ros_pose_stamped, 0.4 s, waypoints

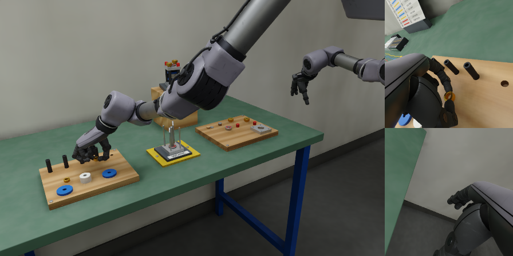R 612 -203 945, 5 -22 -97, 99 -12 7, 96, tips 15 -12 123, 26 105 124, 5 106 125, -16 106 122, -40 102 103. L 404 694 894, 0 0 -100, -38 -93 0, 5, tips 15 -32 108, 22 -58 110, 5 -45 63, -12 -59 97, -28 -40 51. Base. Camera -494 620 1365, 88 -25 -40, -28 -96 -3
right_pose: {position: {x: 0.6122, y: -0.2034, z: 0.9455}, orientation: {x: 0.745, y: 0.657, z: -0.055, w: 0.097}}
right_gripper: {position: 0.0960}
right_thumb: {thumb_x: 0.0150, thumb_y: -0.0120, thumb_z: 0.1231}
right_index: {index_x: 0.0259, index_y: 0.1054, index_z: 0.1244}
right_middle: {middle_x: 0.0050, middle_y: 0.1063, middle_z: 0.1253}
right_ring: {ring_x: -0.0161, ring_y: 0.1062, ring_z: 0.1217}
right_little: {little_x: -0.0397, little_y: 0.1020, little_z: 0.1032}
left_pose: {position: {x: 0.4035, y: 0.6936, z: 0.8938}, orientation: {x: -0.981, y: 0.192, z: -0.001, w: 0.000}}
left_gripper: {position: 0.0051}
left_thumb: {thumb_x: 0.0148, thumb_y: -0.0315, thumb_z: 0.1081}
left_index: {index_x: 0.0219, index_y: -0.0584, index_z: 0.1097}
left_middle: {middle_x: 0.0050, middle_y: -0.0448, middle_z: 0.0628}
left_ring: {ring_x: -0.0123, ring_y: -0.0586, ring_z: 0.0971}
left_little: {little_x: -0.0278, little_y: -0.0403, little_z: 0.0510}
base: {forward: 0.0000, left: 0.0000, turn_left: 0.000}

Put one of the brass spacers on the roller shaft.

right_pose: {position: {x: 0.6120, y: -0.2035, z: 0.9453}, orientation: {x: 0.745, y: 0.657, z: -0.056, w: 0.097}}
left_pose: {position: {x: 0.4155, y: 0.6233, z: 0.9301}, orientation: {x: -0.990, y: 0.140, z: -0.002, w: 0.000}}
left_gripper: {position: 0.0000}
left_thumb: {thumb_x: 0.0167, thumb_y: -0.0387, thumb_z: 0.1058}
left_index: {index_x: 0.0209, index_y: -0.0505, index_z: 0.1055}
left_middle: {middle_x: 0.0050, middle_y: -0.0445, middle_z: 0.0635}
left_ring: {ring_x: -0.0128, ring_y: -0.0606, ring_z: 0.0985}
left_little: {little_x: -0.0276, little_y: -0.0404, little_z: 0.0510}
base: {forward: -0.0002, left: 0.0001, turn_left: 0.000}
